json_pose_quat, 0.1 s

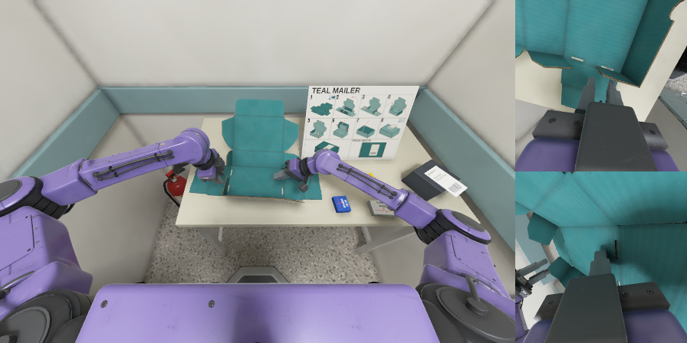R 511 -79 16, 16 71 -68, 0 -69 -72, 0. L 465 140 81, 16 -16 -97, -99 -2 -16, 24. Base. Head 0 55. Camera 120 2 611, 57 0 -82, 0 -100 0
{"right": {"position": [0.511, -0.079, 0.016], "rotation": [0.390, -0.917, 0.031, -0.073], "gripper": 0.000}, "left": {"position": [0.465, 0.140, 0.081], "rotation": [0.001, -0.706, 0.699, -0.112], "gripper": 0.024}, "base": [0.000, 0.000, 0.000], "head": [-0.001, 0.961]}

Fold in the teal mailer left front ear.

{"right": {"position": [0.508, -0.081, 0.005], "rotation": [0.383, -0.921, 0.030, -0.068]}, "left": {"position": [0.487, 0.133, 0.110], "rotation": [-0.003, -0.705, 0.709, -0.004], "gripper": 0.064}}
